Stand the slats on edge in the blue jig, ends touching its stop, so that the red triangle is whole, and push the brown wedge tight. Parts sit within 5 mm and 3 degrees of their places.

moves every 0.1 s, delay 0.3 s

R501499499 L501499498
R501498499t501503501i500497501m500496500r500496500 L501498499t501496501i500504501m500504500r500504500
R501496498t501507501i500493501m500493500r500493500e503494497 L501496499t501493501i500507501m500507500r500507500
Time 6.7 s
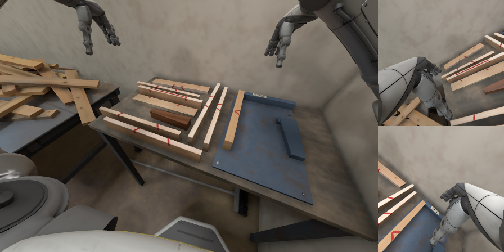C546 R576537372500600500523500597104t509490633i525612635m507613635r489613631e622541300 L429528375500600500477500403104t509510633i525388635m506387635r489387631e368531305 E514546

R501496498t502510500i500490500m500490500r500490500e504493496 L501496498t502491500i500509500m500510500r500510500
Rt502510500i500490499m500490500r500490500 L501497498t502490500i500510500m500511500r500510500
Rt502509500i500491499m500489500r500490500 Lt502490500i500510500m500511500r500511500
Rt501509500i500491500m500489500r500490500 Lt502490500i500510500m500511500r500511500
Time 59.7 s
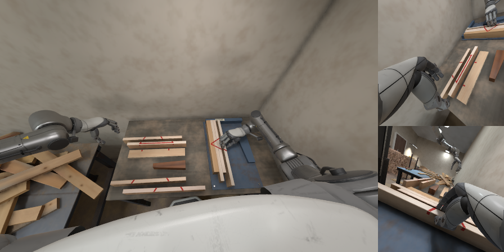C554 R560684343461586468410457494020t516533634i524569635m506570634r489567631e609624283 L401637333506600494450498413062t512488634i525410636m507410636r489410631e347554242 E490554

Rm500502501r500512504
Rm500501501r499515505
Rr499517505
Rr499519506
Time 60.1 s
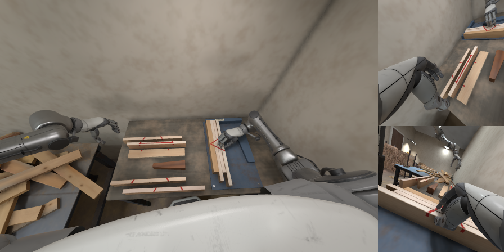C554 R557684343461587469409458495020t516532634i524569635m506569635r489561628e609624282 L401637333506600494450498413062t512488634i525410636m507410636r489410631e347554242 E490554

R495501498499499500500t500501499r499521506
R496498498499499499500r499522506
R497492499500499496500r499524506
R498484499500500490500m500500499r499512503
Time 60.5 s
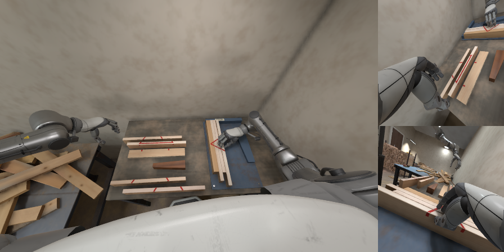C554 R557684344461587469409458496020t516532634i524569635m506569635r489562628e609624282 L401637334506600494450498413062t512488634i525410636m507410636r489410631e347554242 E490554

R495478500500503486500t500501500r500492498
R481480501501509485500t500499501r501488498
R466485504502514487500i501501500r501491498
R452491506502518492500m500501501
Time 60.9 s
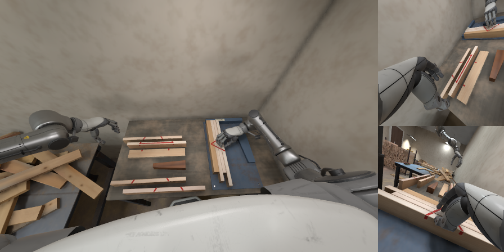C555 R557679343471591469405468497020t516533633i524569635m506569635r488582634e613623280 L401637333506600494450498413062t512488634i525410636m507410636r489410631e347554242 E490554

R443497506502522495500t500499501
R440500506502523495500e465525487
R439499507503523495500e456526489
R439499507503523496500e449525490
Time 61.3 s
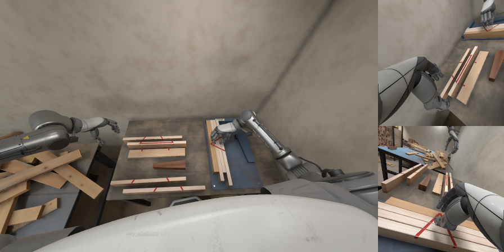C554 R540674346481595476403485518022t515532634i525570635m506570635r489571632e608627276 L401637333506600494450498413062t512488634i525410636m507410636r489410631e347554242 E490554

R440500507502523496500e441524491
R440500507501522495500e434521492
R439500507500522494500e441513501
R438500507500523494500e455504513
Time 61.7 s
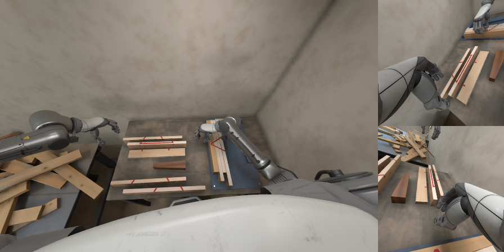C554 R514674350481597485414491550023t515531635i525570635m506571636r489571632e588638271 L401638333506600494450498413062t512488634i525410636m507410636r489410631e347554242 E490554

R439501507500523494500e463498523
R440501507500522495500e462493530
R440500508499522495500e459489536
R440500508498522495500e454483541
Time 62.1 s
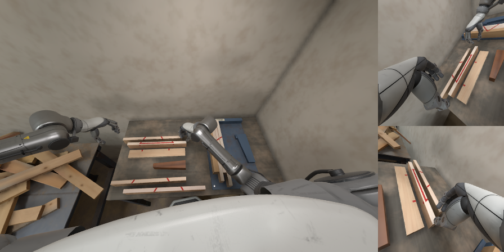C554 R488674353485598490435498576023t515531635i525570635m506571636r489571632e567641276 L402638333506600494450498413062t512488634i525410636m507410636r489410631e348554242 E490554

R441501508498522495500e448478538
R443501508498521496500e440476528
R449503506498518497500e443474523
R462509504498514498500e458474522
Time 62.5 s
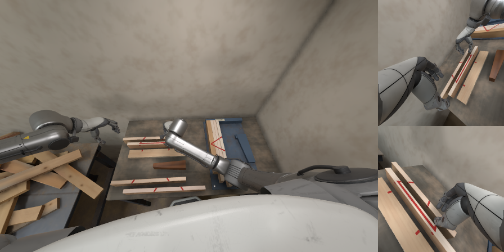C554 R461674357490599491464504593023t515531635i525570635m506571636r489571632e547634292 L402638333506600494450498413062t512488634i525410636m507410636r489410631e348554242 E490554

R478513503499509499500e474479518
R491512501500505500500e487487511
R499509500e495494506
R502505499e498498503
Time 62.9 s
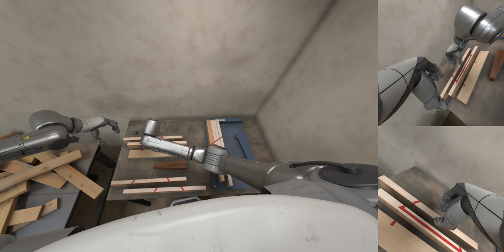C554 R442678360493599490488509599023t515531635i525570635m506571636r489571632e529624301 L402638333506600494450498413062t512488634i525410636m507410636r489410631e349554242 E490554

hold
hold
hold
R501503501
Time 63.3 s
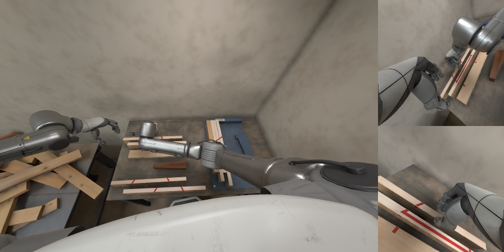C554 R440681360492599491491508599023t515531635i525570635m506571636r489571632e528623302 L402638333506600494450498413062t512488634i525410636m507410636r489410631e348554242 E490554

R502507502e498495506
R502511501e499493510
R502513501e498492510
R501511500e497494507
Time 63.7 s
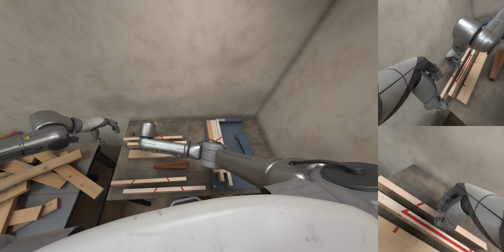C554 R440683360492599491490509599023t515531635i525570635m506571636r489571632e528623303 L402638333506600494450498413062t512488634i525410636m507410636r489410631e348554242 E490554

R501507499e497495505
Re498497503
hold
R501499499
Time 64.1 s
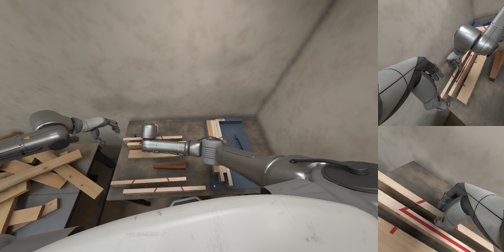C554 R440688361492599491490508599023t515531635i525570635m506571636r489571632e529620306 L402638333506600494450498413062t512488634i525410636m507410636r489410631e348554242 E490554

hold
Rt500503500m500498500r500497500
Rt501506500i500497501m500495500r500494500
Rm500494500
Rt500500499i500495500m500494500r500494500
